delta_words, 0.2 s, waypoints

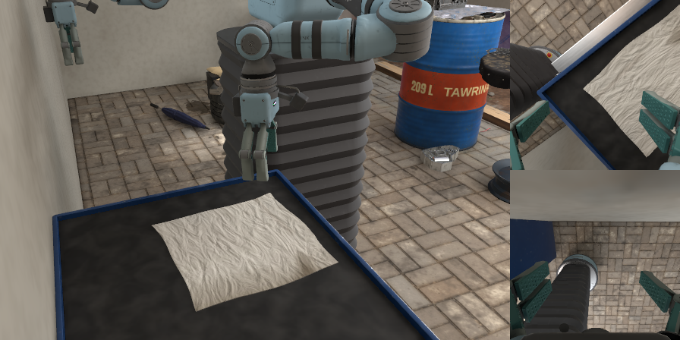R -490 330 1258, 0 100 0, -37 0 93, 120. L 11 418 798, 6 100 -6, -26 -4 -97, 120. Camera 1456, -1 47 88, 100 2 0

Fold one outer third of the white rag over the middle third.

R away 1 open 1 L right 8 down 17 away 5 tipnear 1 cw 4 tipright 1
